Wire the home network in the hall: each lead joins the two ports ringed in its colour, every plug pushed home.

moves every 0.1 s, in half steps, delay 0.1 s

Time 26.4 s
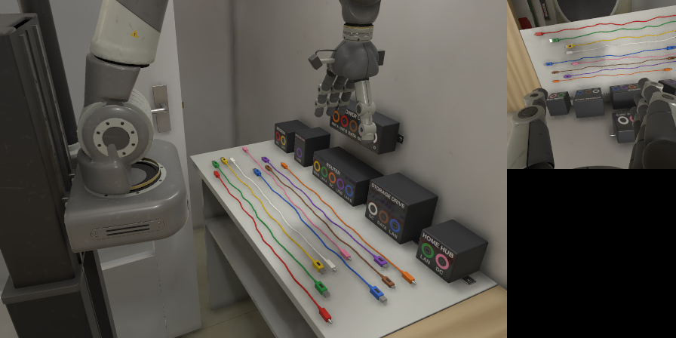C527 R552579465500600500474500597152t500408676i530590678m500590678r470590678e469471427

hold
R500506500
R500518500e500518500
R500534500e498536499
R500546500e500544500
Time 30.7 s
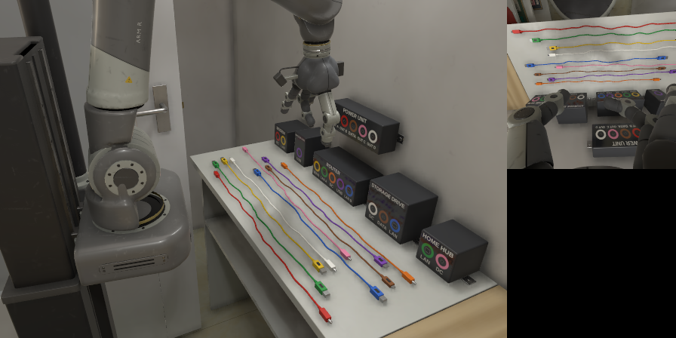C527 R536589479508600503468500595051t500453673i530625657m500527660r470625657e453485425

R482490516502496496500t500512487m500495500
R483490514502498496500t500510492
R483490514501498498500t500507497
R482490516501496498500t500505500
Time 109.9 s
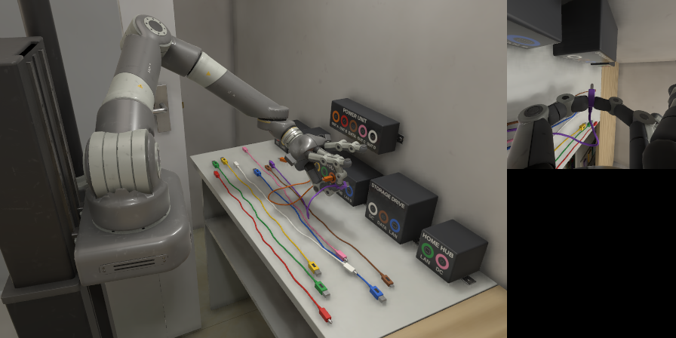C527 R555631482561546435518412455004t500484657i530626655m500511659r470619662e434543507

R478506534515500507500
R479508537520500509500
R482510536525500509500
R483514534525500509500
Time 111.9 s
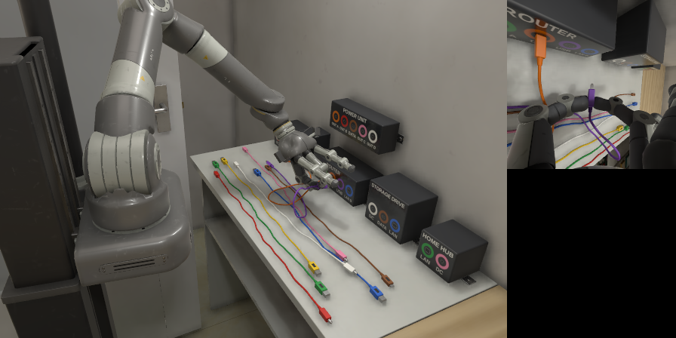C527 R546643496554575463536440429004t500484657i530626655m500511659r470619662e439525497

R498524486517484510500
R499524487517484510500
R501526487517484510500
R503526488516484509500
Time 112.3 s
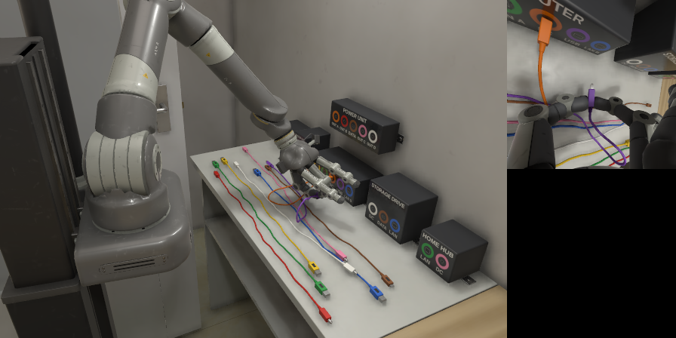C527 R546649494552583480549452427004t500484657i530626655m500511659r470619662e447518491

R505524489510488507500
R504520491505496504500
R502514496
R501506498502500501500
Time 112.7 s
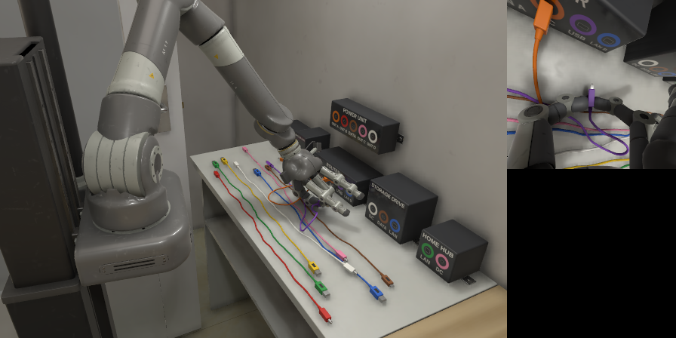C527 R547654492550586487554457427004t500484657i530626655m500511659r470619662e453517489

R501502498
hold
hold
hold
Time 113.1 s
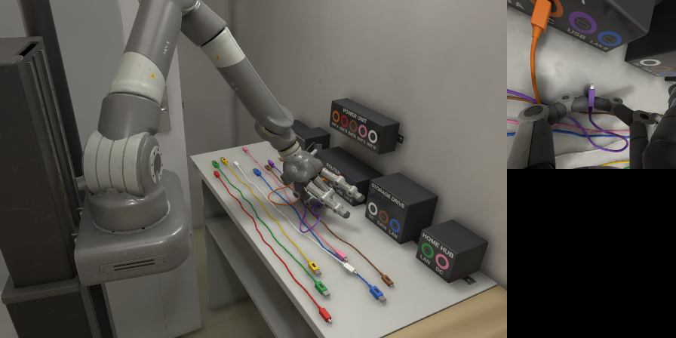C527 R547654492550586488554458427004t500484657i530626655m500511659r470619662e453516489

hold
hold
Rt500491502i500499502m500512501
Rt500488502m500515501
Rt500487502m500516501
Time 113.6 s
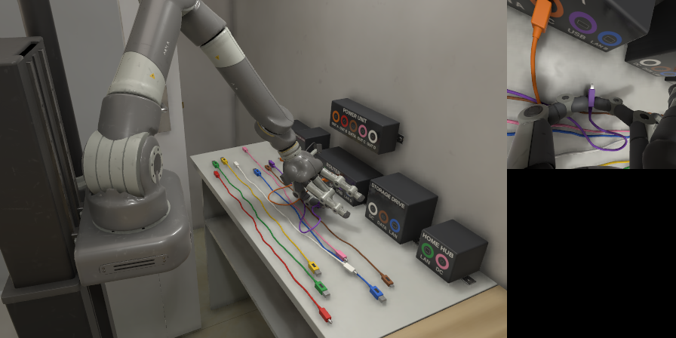C527 R547654492550586488554458427010t500482657i530627655m500515659r470619662e453516489

Rt500494501m500507501
Rm500499500
Rt500499500
Rt500499500m500497500
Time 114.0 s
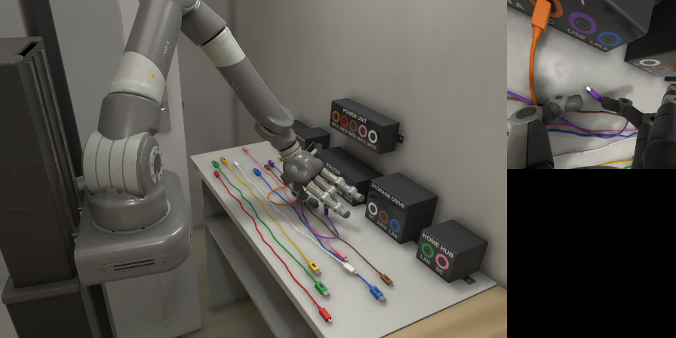C527 R547654492550586488554458427027t500474658i530625657m500525660r470619662e453516488

Rt500499500
R499496502
R499484502
R497474501505502502500t500500501
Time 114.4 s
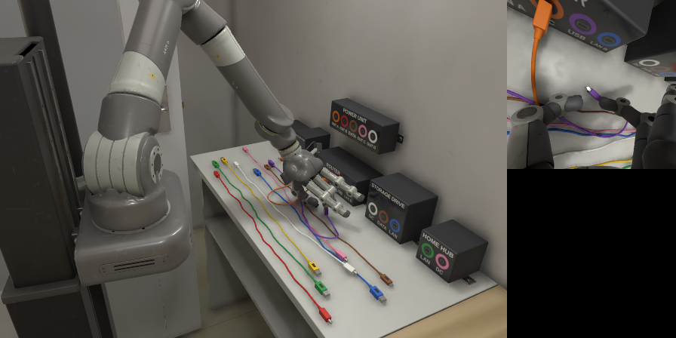C527 R547652492550586488554458427025t500474657i530625657m500523660r470619662e453515487

R496470498513504510500t500501500
R500470496519506515500
R502472495523506517500t500501500
R501476494522506514500
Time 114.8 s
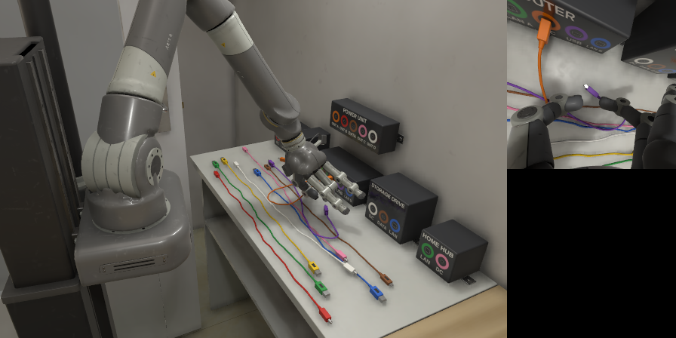C527 R546646492541591498555473421025t500475658i530625657m500523660r470619662e462504472

R500478496518504513500
R499482497513502510500
R501488498508502506500
R501494498
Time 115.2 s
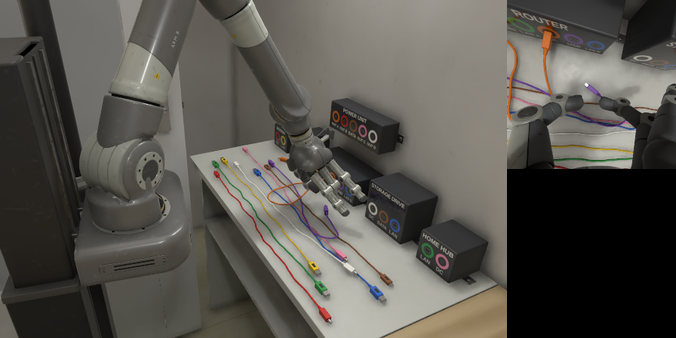C527 R546642492535593506554485417024t500475658i530625657m500523660r470619662e469499460

hold
R500500500
hold
hold
R494514504504506502500t500505500m500495500r500505495
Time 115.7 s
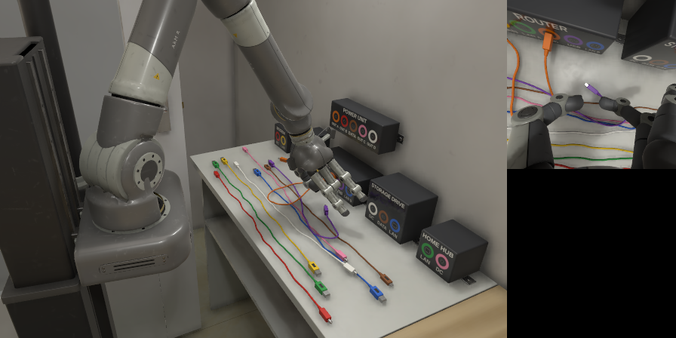C527 R546642491535594507554486417024t500475658i530625657m500523660r470619662e469499459

R490528508505510502500
R487536509508514501500m500495500
R487536509508516501500t500503500m500495500
R489540506505512502500t500503500m500495500
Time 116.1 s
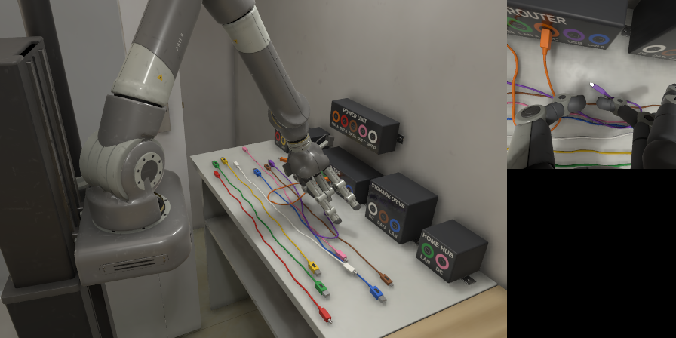C527 R544649493534594508545491411014t500480658i530625657m500517660r470619662e471502464

R491540505504508502500t500503500m500495500
R497534503t500504500m500495500
R496526500t500504500m500495500
R491514496t500504500m500495500
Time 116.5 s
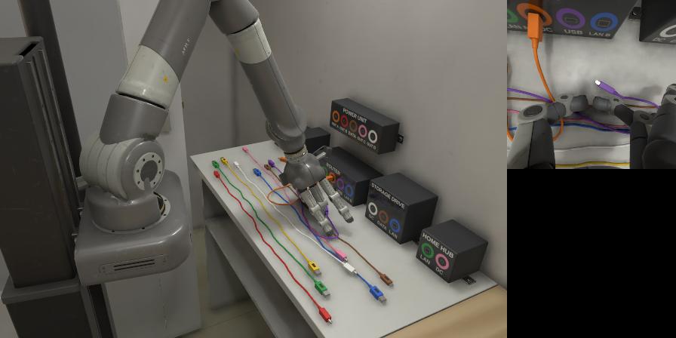C527 R542657494534594508542493409004t500483658i530625657m500511660r470619662e474506468

R483504490t500505500m500495500
R475502487t500504500m500495500
R476498489t500504500m500495500
R485480493t500505500
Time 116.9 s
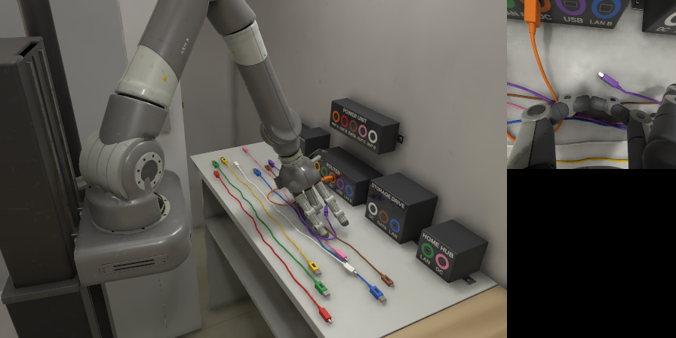C527 R538657492534594508542493410000t500487659i530625657m500507661r470619662e472505468

R495460496502498501500t500505499
R499444493501490503500t500506499
R499442488500480504500t500506499
R497450488501474507500t500506499
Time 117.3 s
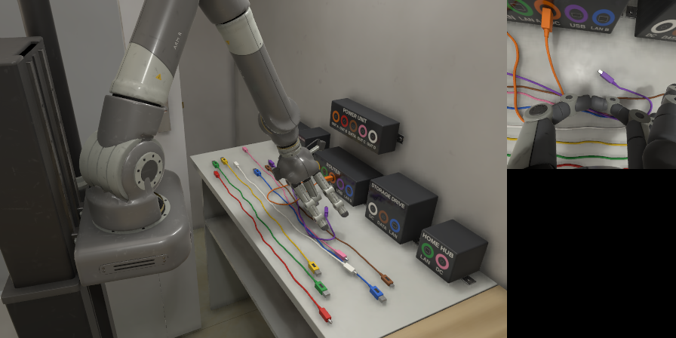C527 R537646491532594511549494413000t500489660i530625657m500508663r470619662e469498457

R496460485500472509500t500501498m500499497
R498462486500470509500m500499497
R497460488500468509500
R498460486500470509500t500502498i500498501m500496497r500504496
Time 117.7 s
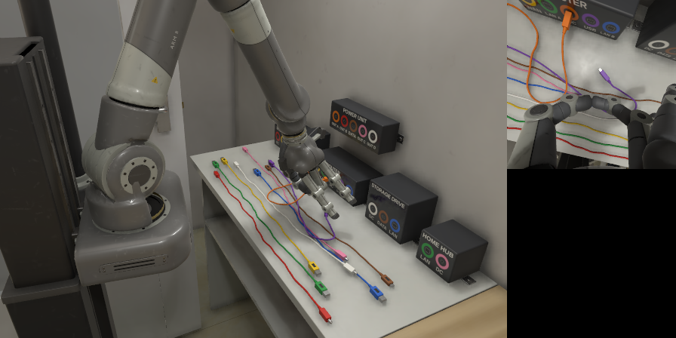C527 R536637488523596518568497427000t500489659i530625657m500509661r470619662e472493440

R496462485501476507500t500503498i500496504m500495497r500502499
R495474491500486504500i500495505r500501500
R499490497499494502500i500492506r500499500
Ri500495504m500496498r500498502
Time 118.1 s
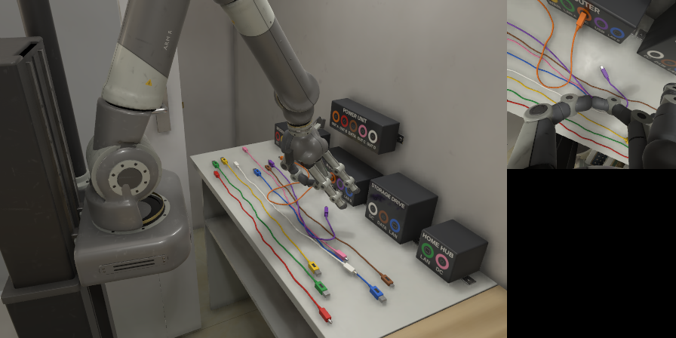C527 R535631486517596520577500436000t500490658i530619662m500509661r470619662e470491434

Rt500502499r500498501
Rr500501499
Ri500505496m500497498r500503497
Rt500496504m500503504r500503497
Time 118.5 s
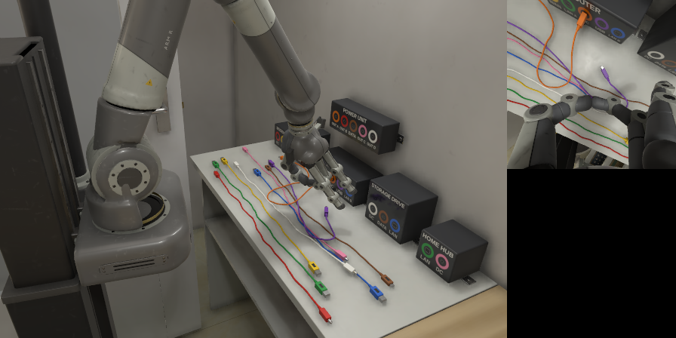C527 R535632486517596520577500436000t500490658i530613667m500509661r470613667e471491434

Rt500473518i500508493m500527517r500507494
Rt500446523i500509492m500553522r500509493
Rt500428513i500509492m500571512r500509493
Rt500443502i500508493m500553501
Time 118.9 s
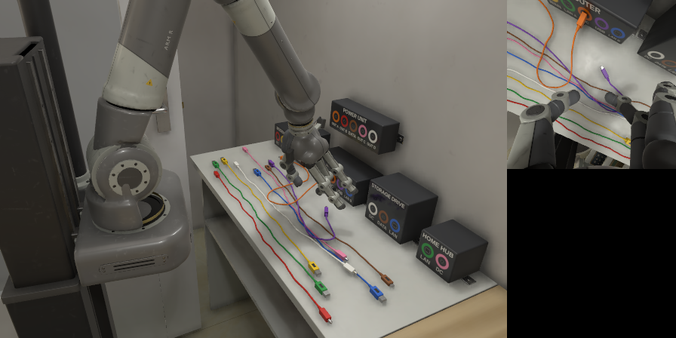C527 R535632486517596520577500436093t500443682i530617664m500560684r470618663e471491434

Ri500507494r500505496
Rt500485495i500506494m500512496r500505495
Rt500493497i500505496r500504496
Rt500498498i500504496m500501499
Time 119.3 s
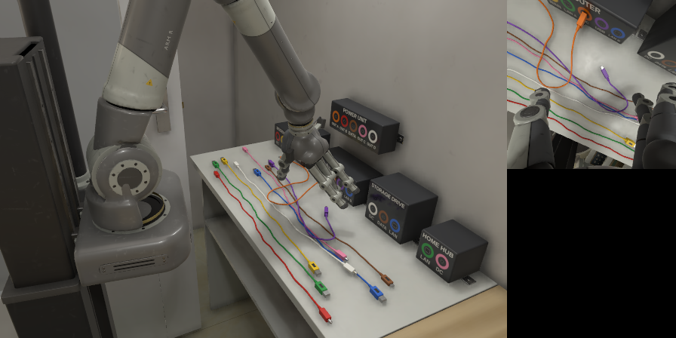C527 R535632486517596520577500436152t500410677i530620661m500589679r470621660e471491434

R502494501499484497500t500508499m500490500
R504488502498466495500t500510499m500489500
R504486500496458494500t500510499m500490499
R504488500495458491500t500509499m500491499
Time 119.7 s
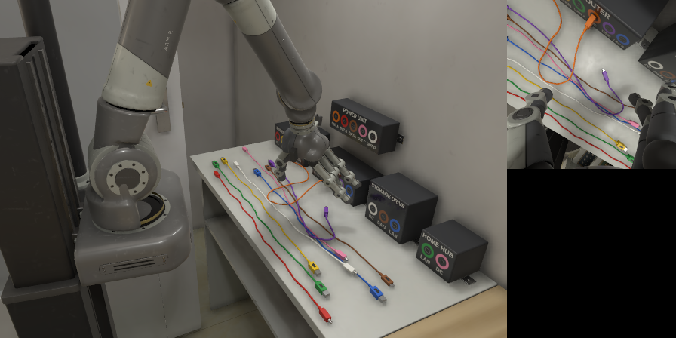C527 R536630486516596522588496453135t500419676i530620661m500578679r470621661e471490431

R504490500495458491500t500507499m500490499
R505490498495456491500t500506500m500489500
R507492499497456492500t500506500m500488500
R508496497497456492500t500507500m500488500
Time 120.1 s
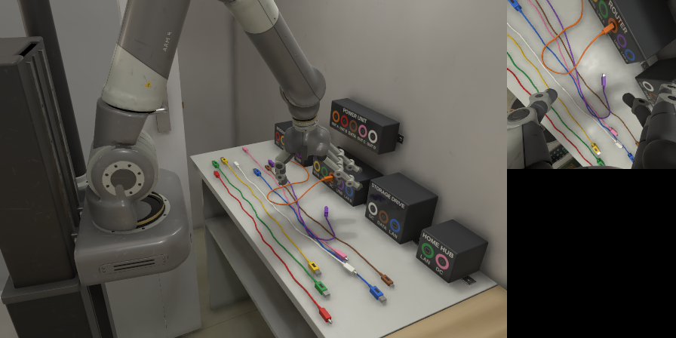C527 R537628486515596524598488486114t500427676i530620661m500565678r470621661e471490429

R508500497495456491500t500508500m500488500
R508502497496458489500t500508500m500488500
R508504497498458490500t500509500m500488500
R506504496497458492500t500509500m500488500
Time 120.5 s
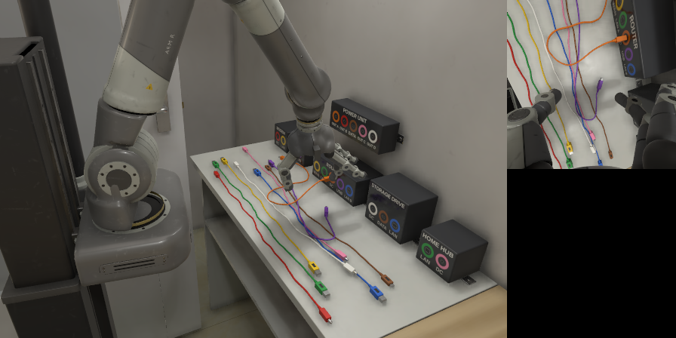C527 R539628485514596526596481519091t500436676i530620661m500550678r470621661e474491426

R508504497496456489500t500510500m500488500
R507504499496456489500t500510500m500488500
R505504498498458490500t500510500m500488500
R507506499498458490500t500509500m500488500
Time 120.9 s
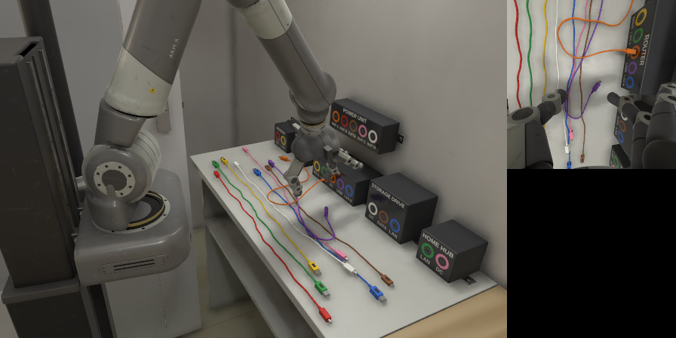C527 R540629485512595527582475551066t500446676i530620661m500536678r470621661e478492423

R507506499498458490500t500511500m500488500
R504506500498458490500t500512500m500488500
R504504500499456488500t500512500m500489500
R506504501499456488500t500512500m500495500
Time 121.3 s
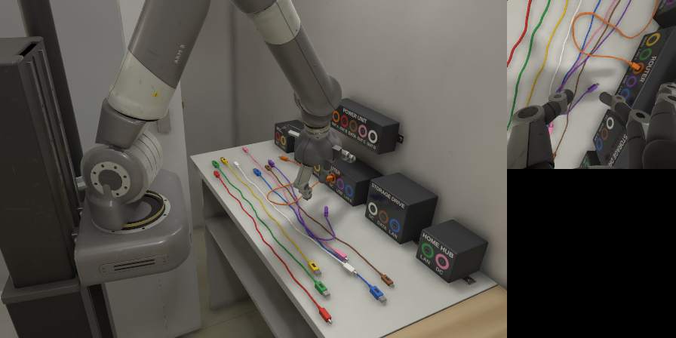C527 R542630485511595530558470575039t500459676i530620661m500521678r470621661e482494419

R506506501497458488500t500513500m500496500
R506506501499458488500t500513500
R506504501499458488500t500513500
R507504499499458488500t500503499m500495499
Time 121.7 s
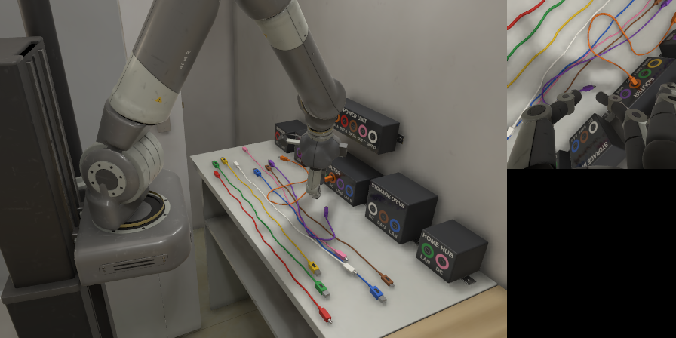C527 R543631485509594531527467591021t500473676i530620661m500518678r470621661e486496415

R505506502499458488500t500510496i500502498m500482493r500501499
R504506502499458488500t500505500i500505495m500501500r500504496
R504504500499458488500t500510497i500503497m500491496r500502498
R506504501499458488500t500501501i500503497m500510503r500505496
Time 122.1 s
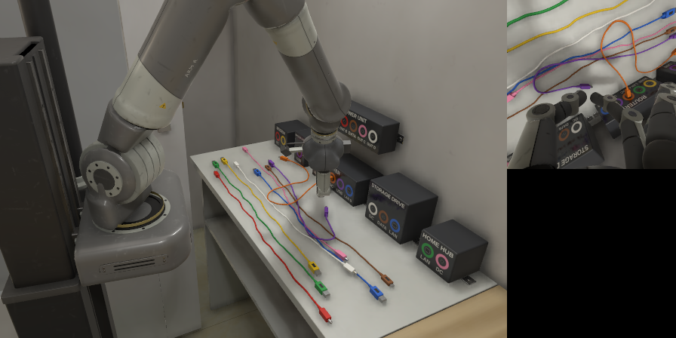C527 R544632485507594533493467594006t500481675i530619662m500510676r470619662e490499410

R505506502499458488500
R505506502499458487500i500503497
R505506502499458487500r500504496
R506506501501458487500t500499501i500505496
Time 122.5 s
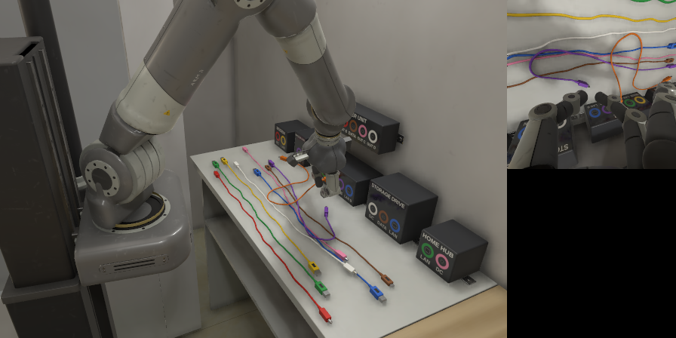C527 R545634486505594534459471587013t500481675i530616665m500517678r470622659e495502406

R505506502501458487500r500503497
R508506501499458487500i500506495r500504496
R507506503499458487500i500505496
R505506502501458487500i500505496
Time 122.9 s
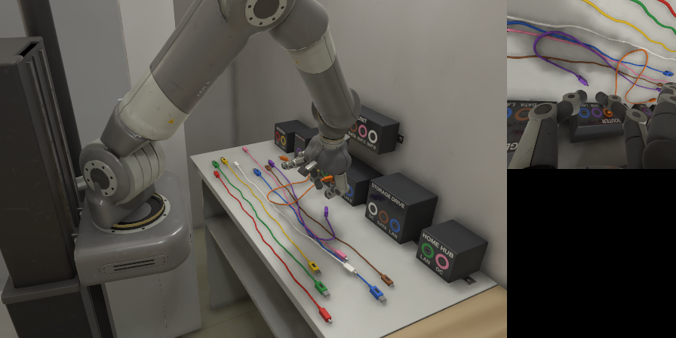C527 R547635487503593536430476568014t500480676i530621660m500517678r470622660e500507401

R506506501501458487500r500503497
R507506503501458487500
R507508503501458487500
R509508504502460486500i500502498
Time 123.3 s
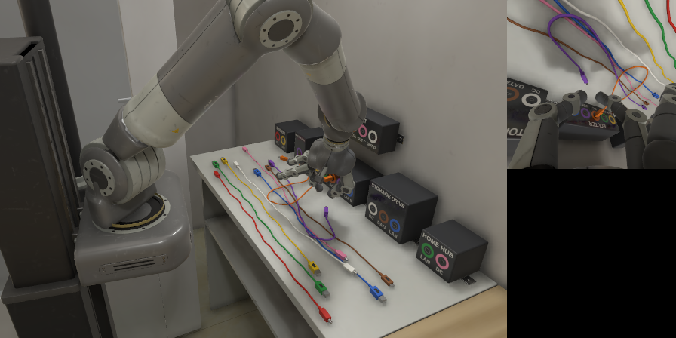C527 R548637487500593537410484541014t500480676i530623659m500517678r470621660e505513395

R510508502501462487500r500503497
R507508503501464487500
R505506502501474492500
R504504502500488496500i500503497r500503497
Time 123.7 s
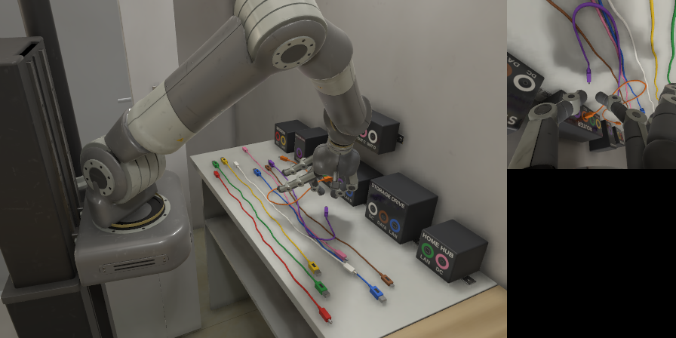C527 R550638488498592538402492515014t500480676i530623659m500517678r470620661e509518392

R502502501501496498500
Rr500503497
Rr500503497
Rr500506494
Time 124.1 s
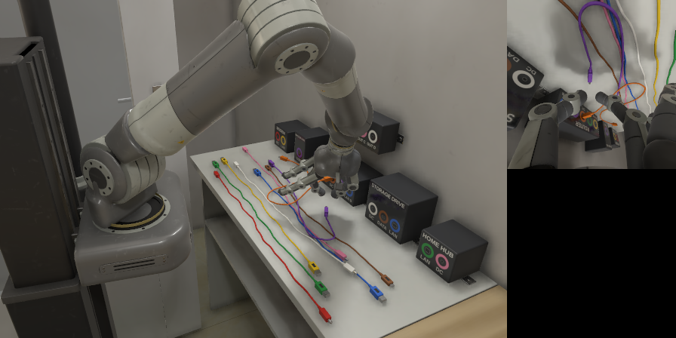C527 R550639488498592538401493513014t500480676i530622659m500517678r470618663e509519392

Rr500507494
hold
Rt500503500i500502498m500498500
R503510497502500496500t500505500m500496500
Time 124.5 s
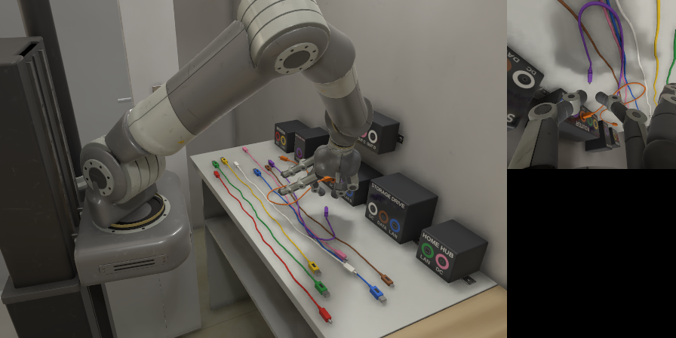C527 R550639488498592538401493514013t500480676i530622659m500517678r470624658e509518392

R510524493503498493500t500505500m500496500
R513534491506496492500t500505500m500496500
R513538491506496492500t500505500m500496500
R508534493t500505500m500496500
